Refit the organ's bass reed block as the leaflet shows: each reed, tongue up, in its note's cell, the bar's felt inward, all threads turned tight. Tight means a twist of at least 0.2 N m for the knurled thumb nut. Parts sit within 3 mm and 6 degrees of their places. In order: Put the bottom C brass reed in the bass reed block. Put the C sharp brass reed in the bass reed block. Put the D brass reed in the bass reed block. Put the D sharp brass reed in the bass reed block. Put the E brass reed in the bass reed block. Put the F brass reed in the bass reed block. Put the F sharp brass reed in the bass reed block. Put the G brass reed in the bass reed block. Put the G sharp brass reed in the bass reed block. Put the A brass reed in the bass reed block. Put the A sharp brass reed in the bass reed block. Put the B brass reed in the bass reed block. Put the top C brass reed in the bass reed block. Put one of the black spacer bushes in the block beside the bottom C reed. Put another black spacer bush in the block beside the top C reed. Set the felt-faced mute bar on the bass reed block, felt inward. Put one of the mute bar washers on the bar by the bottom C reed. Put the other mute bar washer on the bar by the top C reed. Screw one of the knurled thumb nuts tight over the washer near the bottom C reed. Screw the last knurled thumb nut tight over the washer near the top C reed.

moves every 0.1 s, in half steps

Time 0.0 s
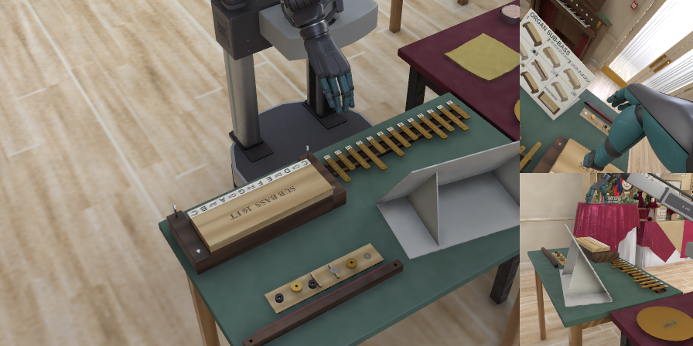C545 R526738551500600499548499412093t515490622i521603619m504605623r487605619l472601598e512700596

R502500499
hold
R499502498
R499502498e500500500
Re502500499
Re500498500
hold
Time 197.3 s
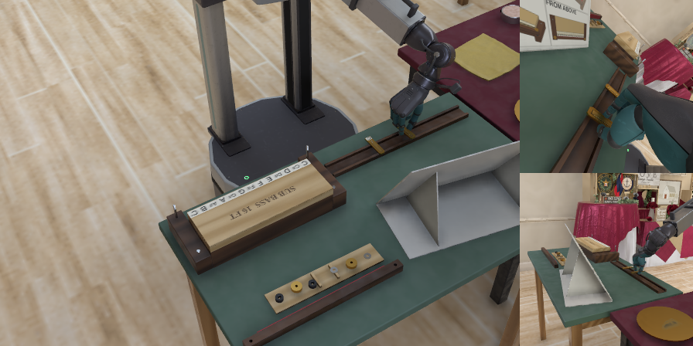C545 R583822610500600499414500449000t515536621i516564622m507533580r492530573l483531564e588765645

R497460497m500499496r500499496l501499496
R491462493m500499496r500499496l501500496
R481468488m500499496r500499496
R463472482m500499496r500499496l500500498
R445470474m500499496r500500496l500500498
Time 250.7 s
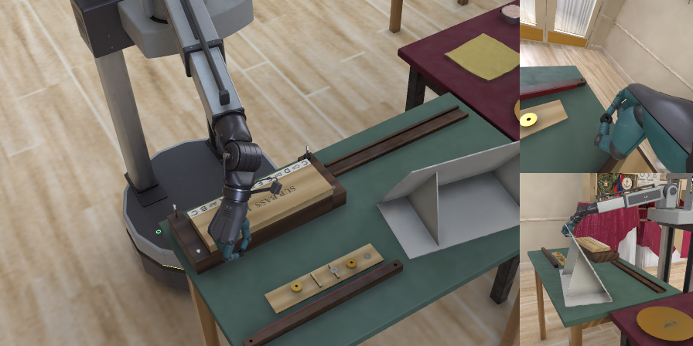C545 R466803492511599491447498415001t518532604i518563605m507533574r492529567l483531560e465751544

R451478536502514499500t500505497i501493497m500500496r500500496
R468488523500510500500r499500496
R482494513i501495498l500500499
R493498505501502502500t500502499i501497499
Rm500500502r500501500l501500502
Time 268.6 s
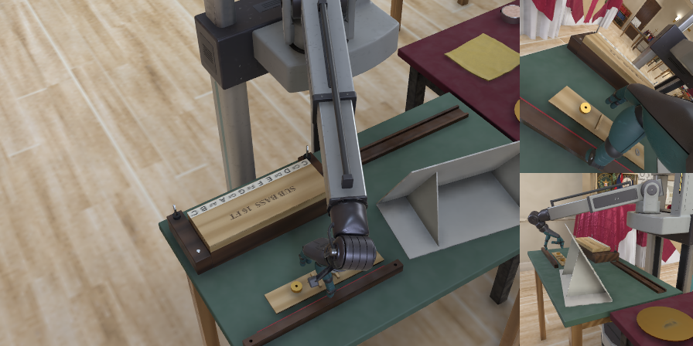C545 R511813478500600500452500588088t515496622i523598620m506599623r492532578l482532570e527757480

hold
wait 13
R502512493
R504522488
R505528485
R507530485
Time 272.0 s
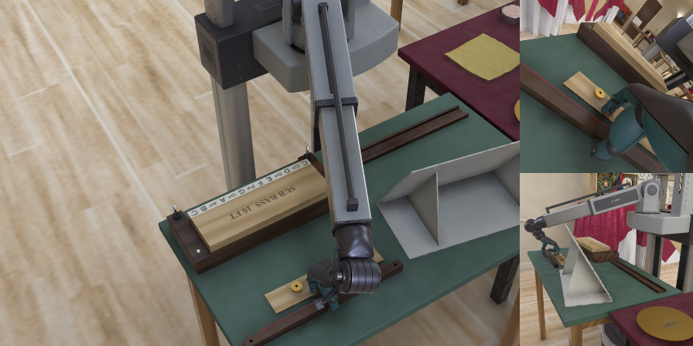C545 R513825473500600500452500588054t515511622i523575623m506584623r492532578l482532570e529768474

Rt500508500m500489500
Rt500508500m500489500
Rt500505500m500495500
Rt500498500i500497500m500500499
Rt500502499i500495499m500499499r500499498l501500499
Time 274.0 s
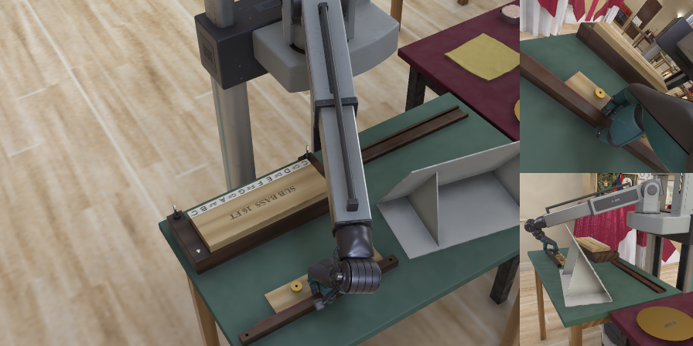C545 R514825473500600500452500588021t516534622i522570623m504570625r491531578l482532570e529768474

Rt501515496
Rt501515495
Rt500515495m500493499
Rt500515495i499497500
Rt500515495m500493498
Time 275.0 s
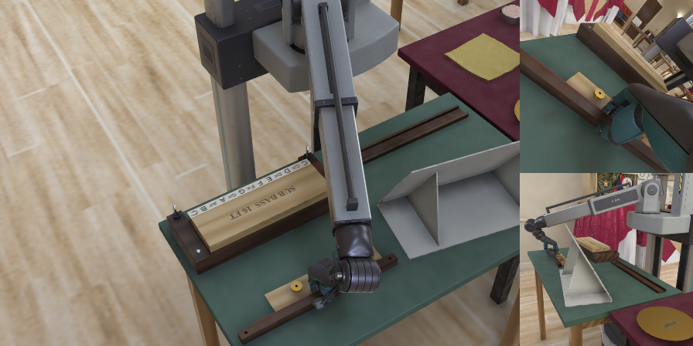C545 R513824473500600500452500588020t514538623i522573624m502573626r491531578l482532570e529767474

R495478508
R492470512
R491466516
R490460519
R490464514500492500500
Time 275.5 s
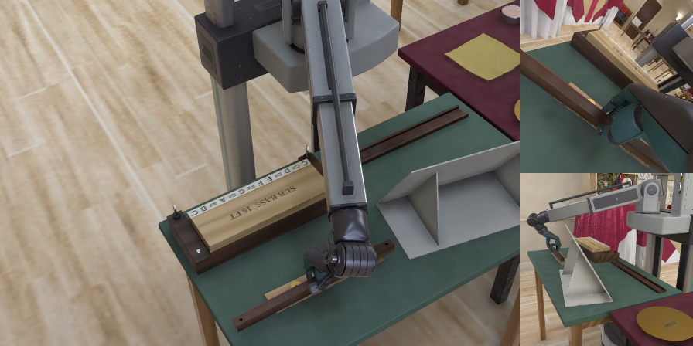C545 R511815477500600500451500587020t515538623i522573624m502573626r491531578l482532570e527760478

R493474509500480500500
R495480504502470499500
R494478502502466499500
R494476500501464502500
R493476498499462503500
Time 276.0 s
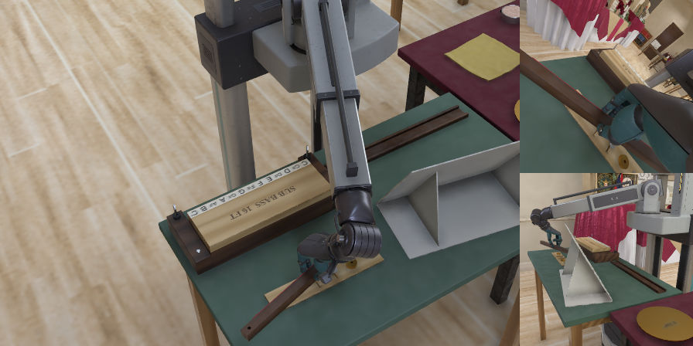C545 R509809478500600501428500569020t514538623i522573624m502573626r491531578l482532570e530754485

R492476497500462500500
R492474497500464500500
R492476497500464500500
R492478495500464500500
R492476495500462500500
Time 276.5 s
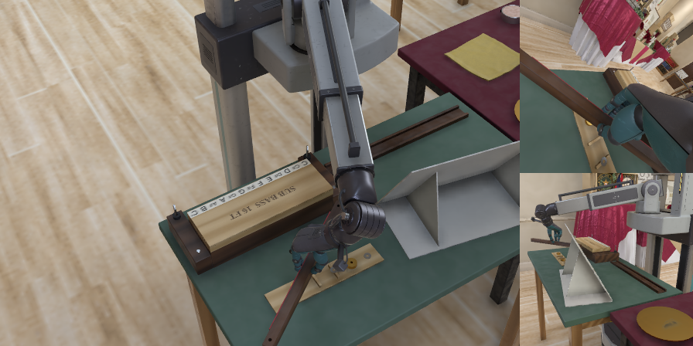C545 R507803477500600501408500540020t515538623i522573624m502573626r491531578l482532570e531749493

R492476495498462501500
R491476493498464501500
R491476493500464500500
R491478493500464500500
R491478493500464500500
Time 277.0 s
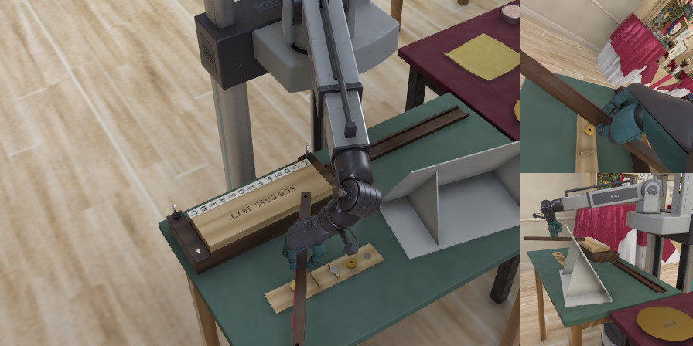C545 R504797476500600501400500509020t514538623i522573624m502573626r491531578l482532570e530743501

R493476492498462501500
R493476492498462501500
R491478493500464500500
R491478493500464500500
R491478493500464500500
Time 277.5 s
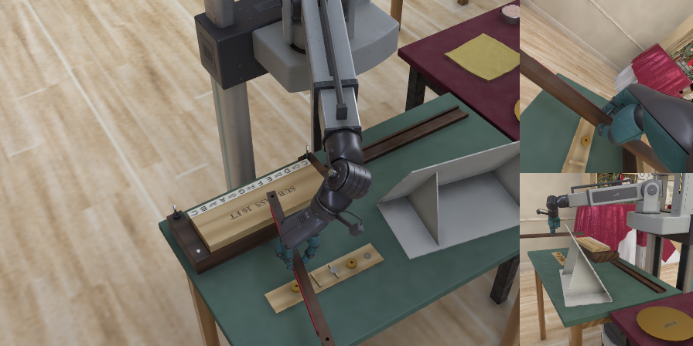C545 R502790474500600501405500470020t514538623i522573624m502573626r491531578l482532570e527737509

R491476493500464500500
R490476491497462499500
R493478492497462499500
R493478492500464500500
R493478492500466500500
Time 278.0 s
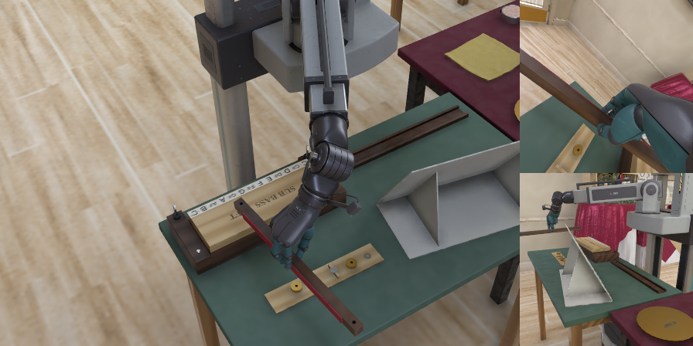C545 R499784472500600501421500439020t514538623i522573624m502573626r491531578l482532570e520732516

R493480492500470500500
R492484495500474500500
R494488496500480500500
R499492496497488499500
R499496498497494499500
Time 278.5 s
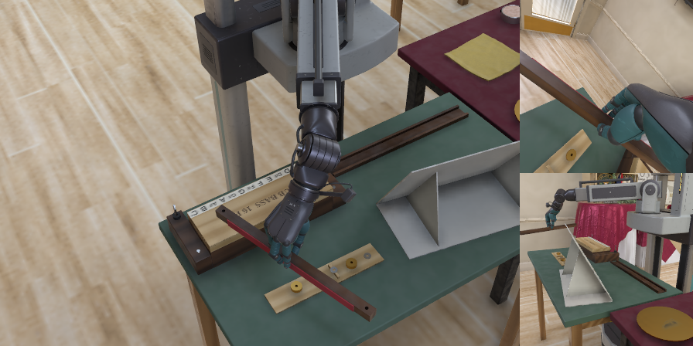C545 R498780471500600500434500425020t514538623i522573624m502573626r491531578l482532570e515729518

hold
hold
hold
B497501500
B489502500
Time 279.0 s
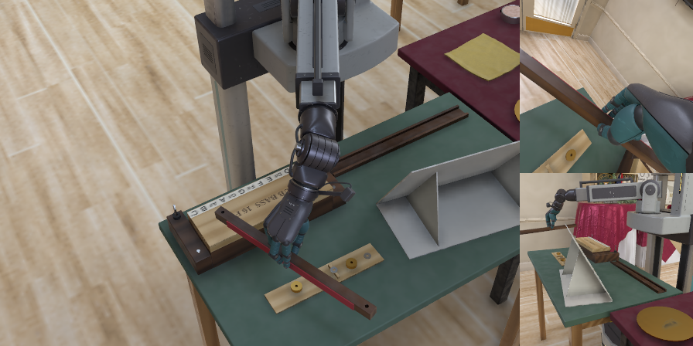C545 R497781471500600500434500425020t514538623i522573624m502573626r491531578l482532570e514729519

B479504500
R499496503500500500500 B468506500
B458508500
B450510500
B444511500
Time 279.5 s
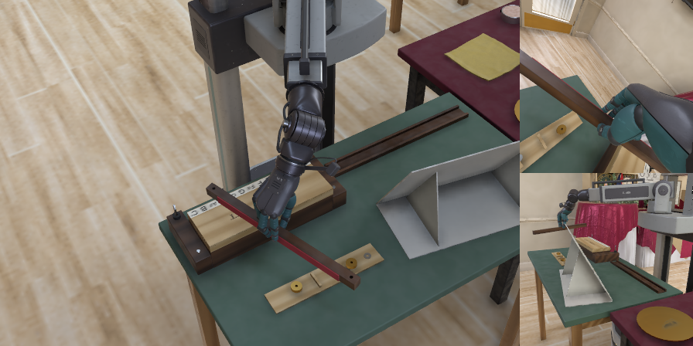C545 R491781492500600500434500425020t514538623i522573624m502573626r491531578l482532570e509729537

B439512500
B436513500
B435513500
B437512500
B440512500
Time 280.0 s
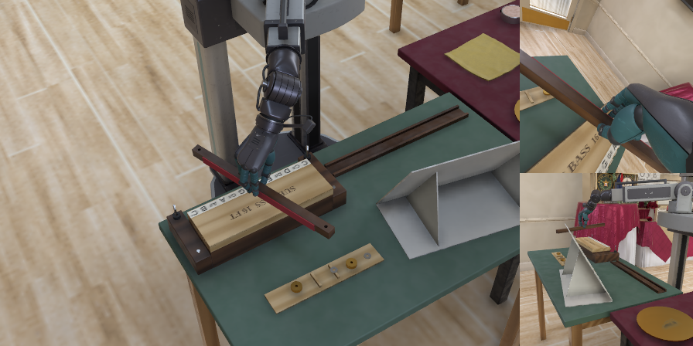C545 R480780526500600500434500425020t514538623i522573624m502573626r491531578l482532570e498729571

R501500497 B444511500
B451509500
B460508500
B470506500
B481504500
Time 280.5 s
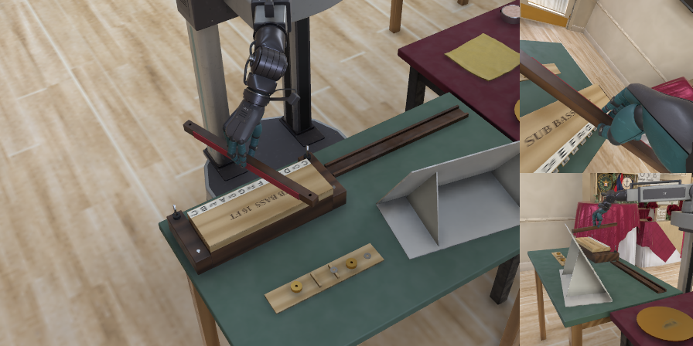C545 R474780548500600500434500425020t514538623i522573624m502573626r491531578l482532570e491729594

B491502500
hold
hold
hold
hold
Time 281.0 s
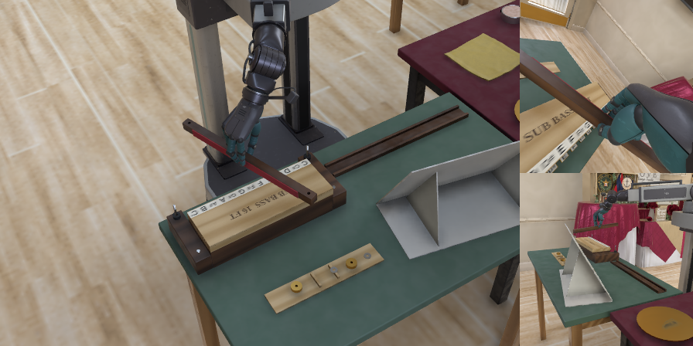C545 R473780549500600500434500425020t514538623i522573624m502573626r491531578l482532570e490729597

R499502503500494500500
R499506503500490500500
R499506503500484500500
R499506503500478500500
R498508505500472500500
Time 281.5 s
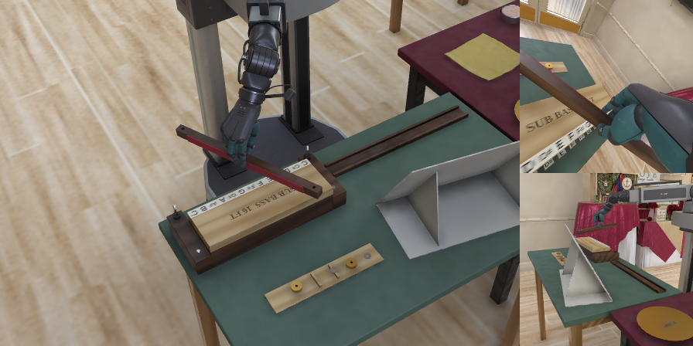C545 R473782550500600500446500416020t514538623i522573624m502573626r491531578l482532570e488730599

R496508506500468500500
R498508505500466500500
R497508503500466500500
R497508503500466500500
R498508505499464498500
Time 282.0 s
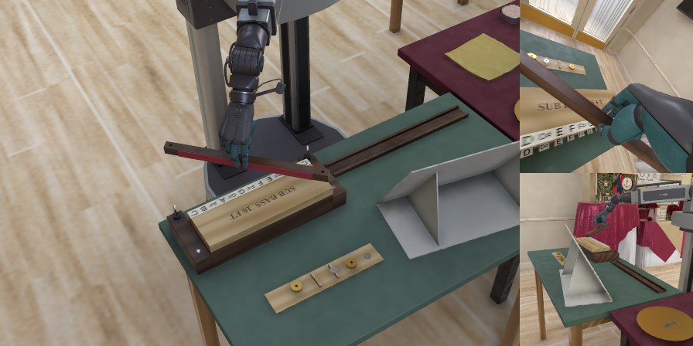C545 R472784551500600500476500403020t514538623i522573624m502573626r491531578l482532570e480732603

R499510503499464498500
R499510503500466500500
R499512503500464500500
R499512503502464499500
R500510500502466499500
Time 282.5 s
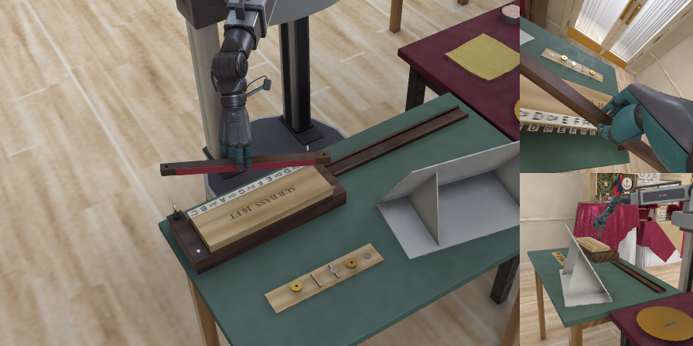C545 R471788552500600500509500400020t514538623i522573624m502573626r491531578l482532570e472734604

R499510498500466500500
R500512500499464498500
R500512500499466498500
R500510500500470500500
R502508499502472499500
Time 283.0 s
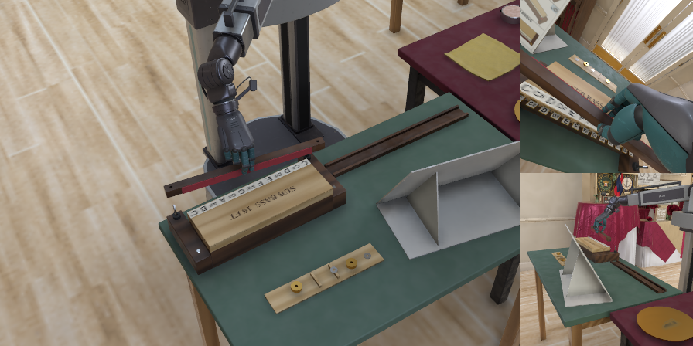C545 R471791552500600500539500408020t514538623i522573624m502573626r491531578l482532570e465737600

R502508499502478499500
R501510497500484500500
R499514498500490500500
R500516500
R502514499
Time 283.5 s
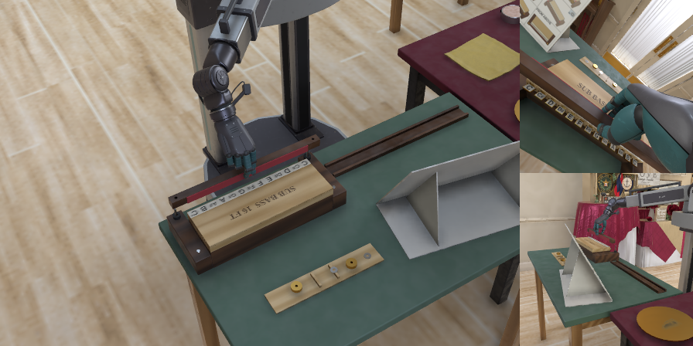C545 R471794553500600500549500413020t514538623i522573624m502573626r491531578l482532570e462740598

R502512499
R501508497
hold
R502500499
hold
R502500499
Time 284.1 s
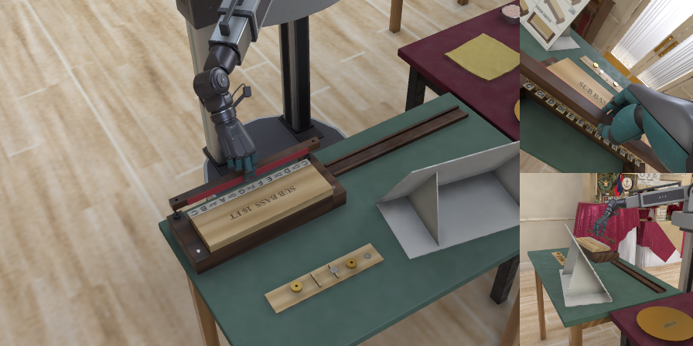C545 R471796552500600500549500413020t514538622i522573624m502573626r491531578l482532570e462741598

hold
hold
R498502505497500499500
R493504511497500497500
R492504512497500497500
R492502512497500497500
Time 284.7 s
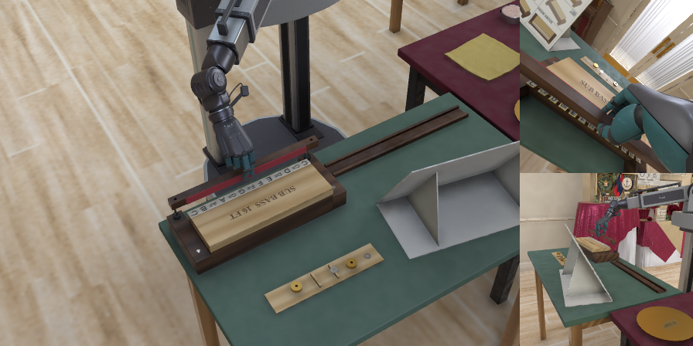C545 R469797555502600498549497413020t514538622i522573624m502573626r491531578l482532570e460743601

R492504512495500498500
R492504512495500498500
R492504512496500495500
R493506511497500497500
R496508506497500499500
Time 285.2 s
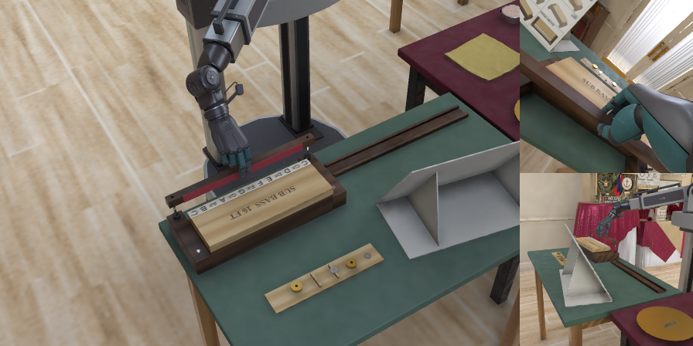C545 R467798558505600493549492413020t514538623i522573624m502573626r491531578l482532570e457745606

R499506503
R502504499
hold
hold
hold
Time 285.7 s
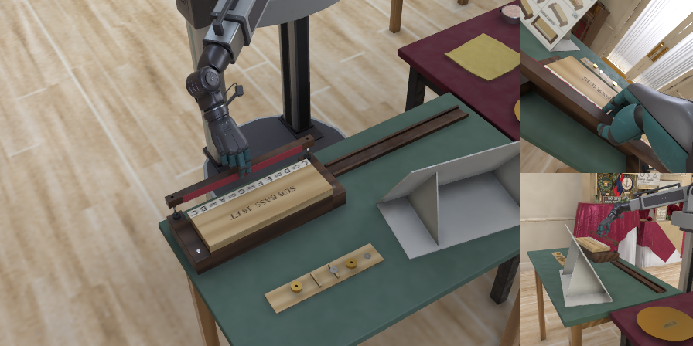C545 R467799558505600493549492413020t514538623i522573624m502573626r491531578l482532570e457746606

hold
R501502497
R501506497
R502506499
R502506499
R502508499
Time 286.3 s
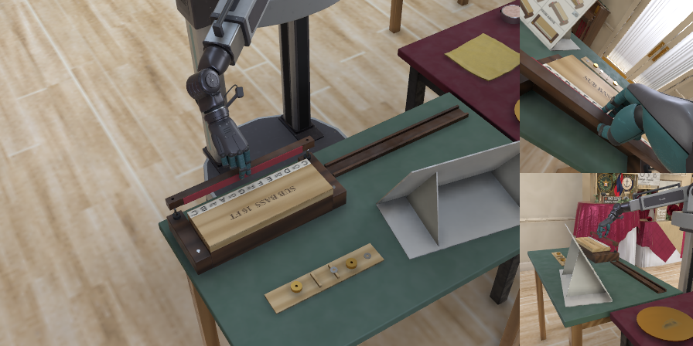C545 R467801558505600493549492413020t514538622i522573624m502573626r491531578l482532570e457747606

R501510497
R499510498
R500510500
R502508499
R501508497
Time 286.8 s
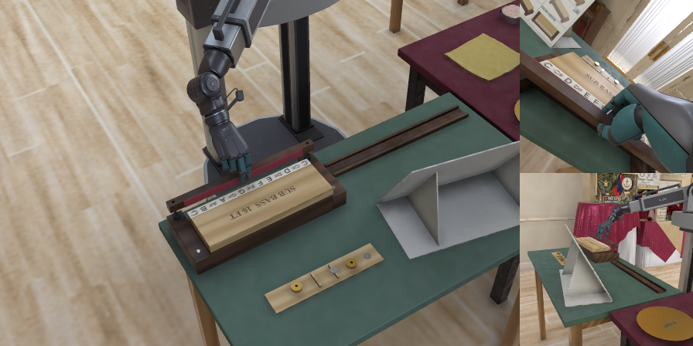C545 R467803558505600493549492413020t514538622i522573624m502573626r491531578l482532570e457749606

R501510497
R502510499
R502510499
R502510499
R502510499
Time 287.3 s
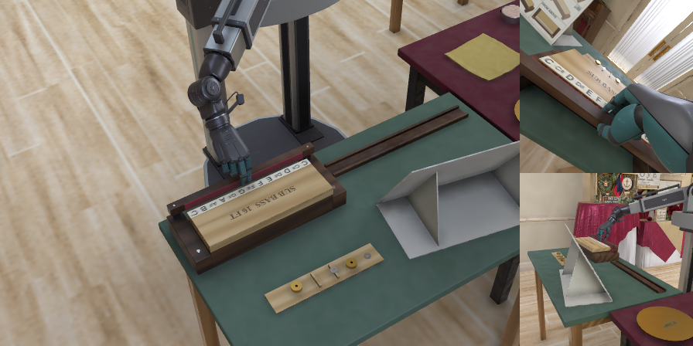C545 R467806558505600493549492413020t514538622i522573624m502573626r491531578l482532570e457752606

R502510499
R501510497
R501510497
R501508497
R502506499
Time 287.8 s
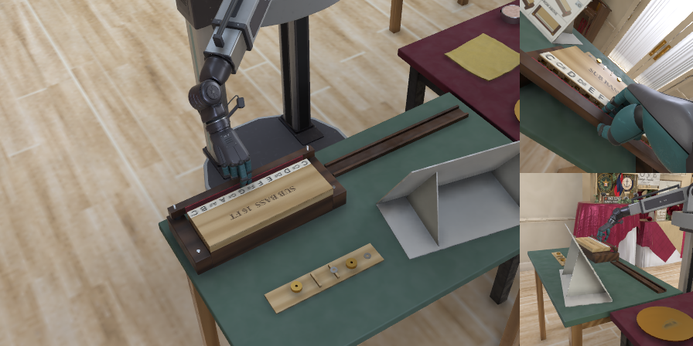C545 R467809558505600493549492413020t514538623i522573624m502573626r491531578l482532570e457754605

hold
Rt499509497m501494499
Rt499510497
Rt500513496
Rt500507498i500498500m500497499
Rt500500499i500499500m499500500
R501502497t500499500i500501500
Rt500499500m500501500
Ri500502500m500502500
Rt500499500m500503500
Rt500495499i499504499m500507499
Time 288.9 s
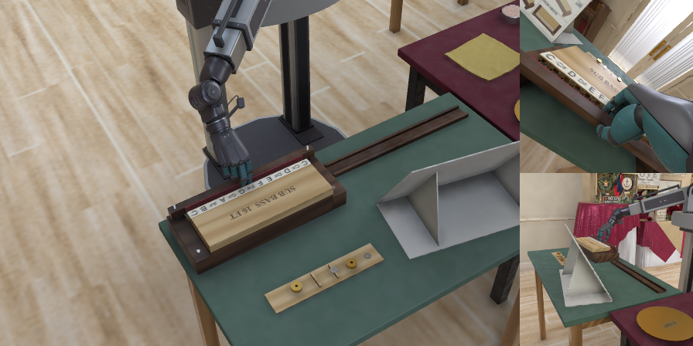C545 R467809558505600493549492413024t514536623i522575624m502573626r491531578l482532570e457754606

Rt500487499i501503499m501507498
Rt501487499m502508497
Rt501491500m502507498
Ri502501500m503507499
Ri502500500m503506500
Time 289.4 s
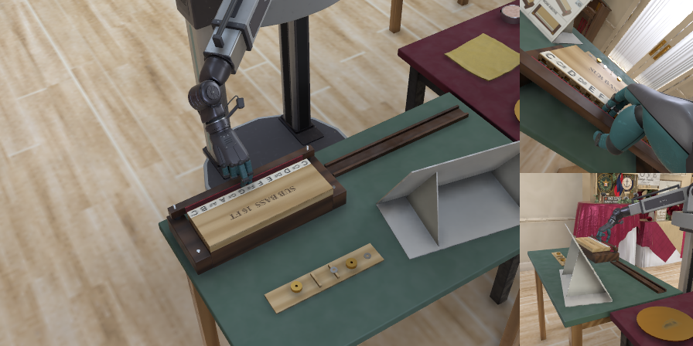C545 R467809558505600493548492413038t515522622i523576623m504575622r491531578l482532570e457754606

R504494499i502500500m504506500
R504486499m504506501
R503472497
R501456497i499499500
R499452498i499498500m499497501
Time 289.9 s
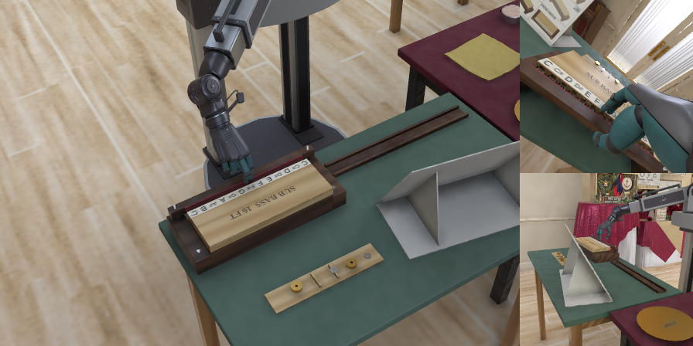C545 R467803558505600493549492413042t515522622i525576623m509581622r491531578l482532570e457749606

R502462499i499497500m497494501
R502476499i500497500m497494500
R501490497m499495500
R501498497m500497500
hold
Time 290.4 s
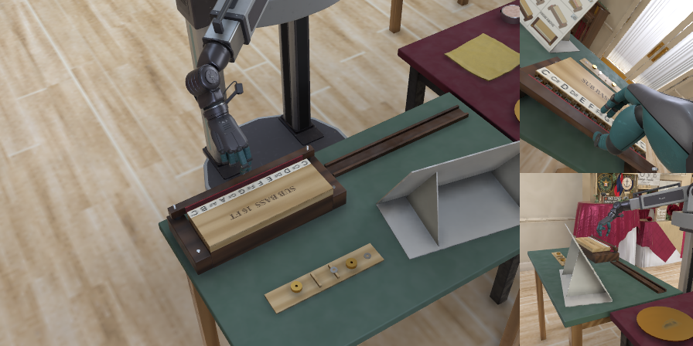C545 R467797558505600493549492413036t515522622i524573623m507573623r491531578l482532570e457745606

hold
Ri500502500
Rt500493501i499510500m499492497
Rt499482501i496520499m498479488
Rt500474500i493526496m499471475
Rt500477499i493521496m501473468
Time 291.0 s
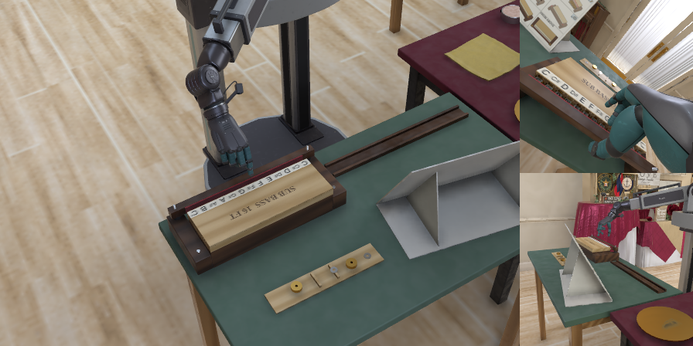C545 R467797558505600493549492413055t515501624i519596621m505547605r491531578l482532570e457745606

Rt500484498m501485477
hold
Rm500498496
hold
R508500493t501504500i500497501
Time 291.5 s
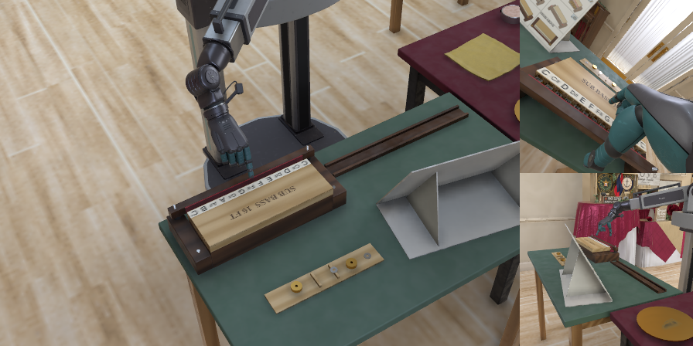C545 R467797558505600493549492413064t515490622i516603619m506536587r491531578l482532570e457745606

R520500484t500507500i499494502
R536502471t500510500i499491502
R553502459502502499500t500510500i500490503
R568502448503504501500t500510496i500491499
R578502440501504502500t500511488i500491493
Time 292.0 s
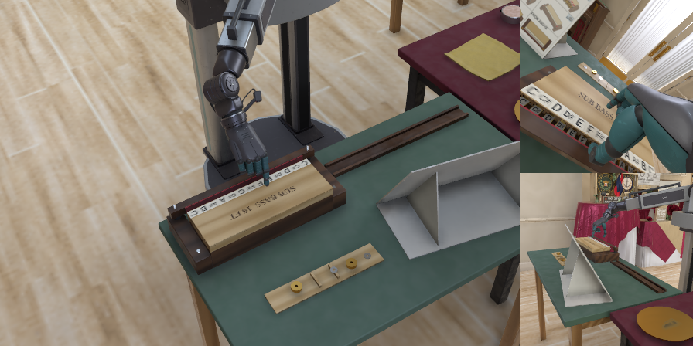C545 R481798548504600495547493412042t515506620i515590621m506536587r491531578l482532570e467745598

R583504436501504502500t500510487i500491488
R583506436501506502500t501509489i501491485
R583506436500506500500t501509493i501490490
R584506438500506500500t502509495i502490495
R584508438501506502500t501510497i501490499
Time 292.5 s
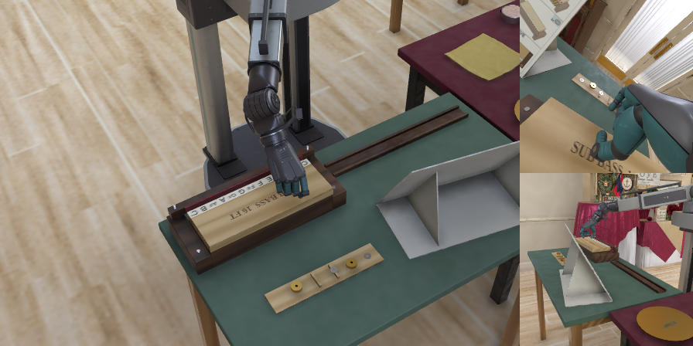C545 R503799531503600496543495410019t517521605i517574606m506536587r491531578l482532570e486746582

R584512438501504502500t501510498i501490499
R582518439500504500500t500504499i500495499
R580524440500506500500i500496500
R581530442500506500500t500499500i500498500
R579538444501506502500t500502500
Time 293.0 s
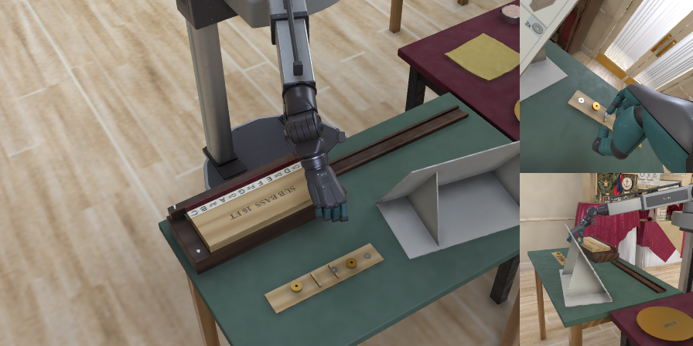C545 R525805515501600497538497408009t517527604i518567605m506536587r491531578l482532570e507750566

R574546448501506502500t500501500
R570550452500504500500t501502499i501496498m500500499r500500498l501500500
R558548461500504500500t501500500i500499500m501500500r500500499
R542546469t500501500i500498499
R527540481t500501501i500501501m500500501l500500501
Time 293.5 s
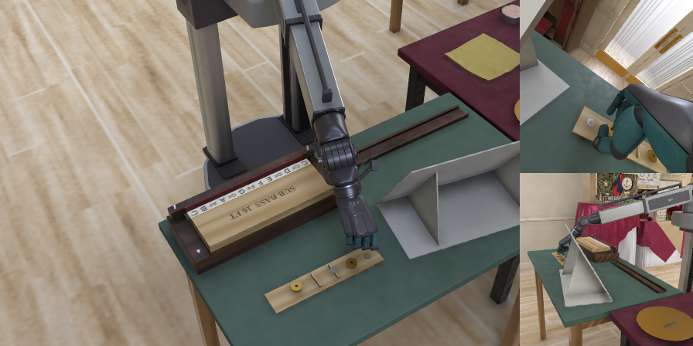C545 R541818504500600499535498406006t518529604i518564605m507536587r491531578l482532570e523762554

R514532491i500501500
R503526497
R500522500
R500516500
hold
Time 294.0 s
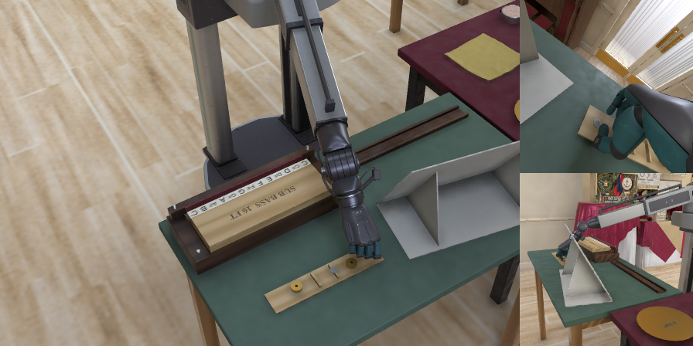C545 R542824503501600498535498406006t518530604i518565605m506536587r491531578l482532570e524768552

hold
hold
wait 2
R503510501
R506518504
R506518504
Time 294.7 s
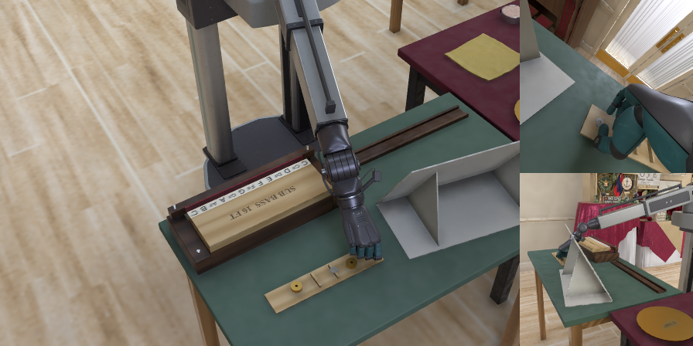C545 R543826504501600498535498406006t518530604i518565605m506536587r491531578l482532570e525770553

R503516503
R500514500
R500510500
hold
hold
